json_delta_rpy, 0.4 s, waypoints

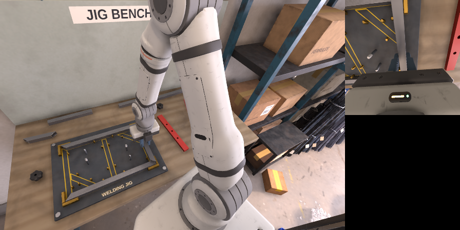R 400 -6 33, -1 0 -100, -22 -98 0, 20. Base. Camera 57 222 671, 46 -51 -73, -65 -76 12

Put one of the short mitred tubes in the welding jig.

{"arm": {"position": {"x": -0.2, "y": -0.4, "z": -13.6}, "grip": 0.00}, "base": {"forward": -0.1, "left": 0.0, "turn_left": 0.0}}
